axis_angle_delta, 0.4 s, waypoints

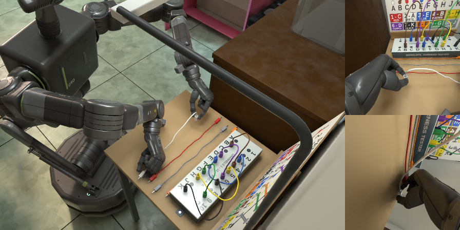R 444 -174 12, -31 -79 -54, 94 -32 -7, 8, tips 15 30 124, 15 63 125, 6 44 75, -10 40 66, -22 39 60. L 543 95 69, -2 -52 -85, -100 4 0, 1, tips 16 -36 125, 16 -58 126, 7 -45 62, -10 -43 56, -22 -42 50. Base. Camera 714 -543 900, -24 57 -79, 92 39 0

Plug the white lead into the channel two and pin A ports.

right position: 0.0 0.1 0.0; rotation: 0.62 0.78 0.11 0.3; gripper: 0.0; thumb: 0.0 0.7 0.0; index: 0.1 -0.8 0.0; middle: 0.0 0.0 -0.1; ring: 0.0 0.0 0.0; little: 0.0 0.0 0.0
left position: 0.1 -0.1 0.0; rotation: 0.99 -0.06 -0.15 0.8; gripper: 0.0; thumb: 0.0 -0.9 -0.3; index: 0.2 1.0 -0.3; middle: 0.0 0.1 0.1; ring: 0.0 0.1 0.0; little: 0.1 0.0 0.0
base: 0.0 0.0 0.0
